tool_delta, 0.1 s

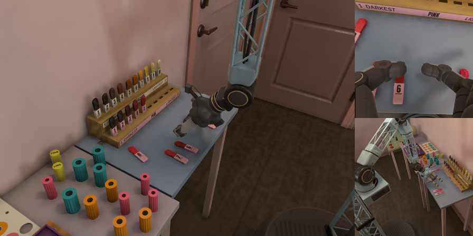R 46 594 752, -53 77 35, 49 -6 87, 24, tips 0 -24 158, 30 123 159, 0 23 161, -30 124 157. Camera 1464, 3 60 80, 100 -5 0

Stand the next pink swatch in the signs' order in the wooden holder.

R479491493501479500500t500500500i500502499m500500500r500500501
